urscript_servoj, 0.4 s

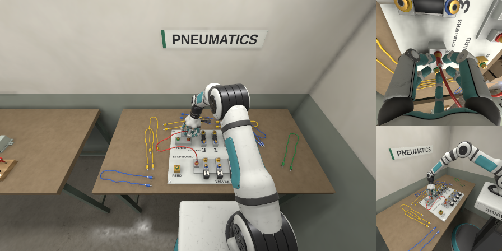R joints -12 57 79 17 52 -129, 634 179 109, -17 20 -97, -62 74 26, 34, tips 0 -26 145, 23 -8 145, 14 20 144, -15 21 145, -25 -8 145. Torso joints 842. Base. Camera 21 188 933, 64 0 -77, 0 -100 0
servoj([-0.2061, 0.9970, 1.3783, 0.2919, 0.9113, -2.2526])
rq_move(200)
set_thumb([0.000, -0.026, 0.145])
set_index([0.023, -0.008, 0.145])
set_middle([0.014, 0.020, 0.144])
set_ring([-0.015, 0.021, 0.145])
set_little([-0.025, -0.008, 0.145])
set_torso([0.842])
set_base([0.000, 0.000, 0.0000])

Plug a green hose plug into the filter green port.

servoj([-0.1538, 0.9249, 1.3215, 0.2580, 1.0467, -2.2545])
rq_move(177)
set_thumb([0.000, -0.032, 0.146])
set_index([0.030, -0.010, 0.146])
set_middle([0.018, 0.025, 0.146])
set_ring([-0.020, 0.026, 0.147])
set_little([-0.031, -0.010, 0.146])
set_base([0.000, 0.000, 0.0004])
